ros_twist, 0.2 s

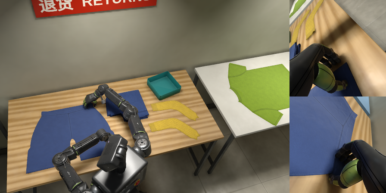R 661 -310 16, 10 -4 -99, 53 85 2, 45, tips 15 18 124, 21 79 125, 4 77 125, -12 75 122, -28 76 109. L 242 -204 15, 1 0 -100, 51 86 0, 47, tips 15 -13 125, 21 -74 125, 4 -76 125, -12 -73 122, -28 -76 109. Base. Camera -403 424 1673, 38 -52 -77, -74 -66 8

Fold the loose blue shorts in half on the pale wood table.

right_twist: {linear: {x: 0.000, y: 0.000, z: 0.000}, angular: {x: 0.00, y: 0.00, z: 0.00}}
right_gripper: {position: 0.040}
right_thumb: {thumb_x: 0.000, thumb_y: 0.000, thumb_z: 0.000}
right_index: {index_x: 0.000, index_y: -0.006, index_z: -0.002}
right_middle: {middle_x: 0.000, middle_y: -0.005, middle_z: 0.001}
right_ring: {ring_x: 0.000, ring_y: 0.000, ring_z: 0.000}
right_little: {little_x: 0.000, little_y: 0.000, little_z: 0.000}
left_twist: {linear: {x: 0.001, y: 0.000, z: 0.002}, angular: {x: 0.00, y: 0.00, z: 0.00}}
left_gripper: {position: 0.037}
left_thumb: {thumb_x: -0.002, thumb_y: -0.013, thumb_z: -0.002}
left_index: {index_x: 0.000, index_y: 0.005, index_z: -0.003}
left_middle: {middle_x: 0.000, middle_y: 0.011, middle_z: -0.003}
left_ring: {ring_x: 0.000, ring_y: 0.000, ring_z: 0.000}
left_little: {little_x: 0.000, little_y: 0.000, little_z: 0.000}
cmd_vel: {linear: {x: 0.000, y: 0.000}, angular: {z: 0.00}}
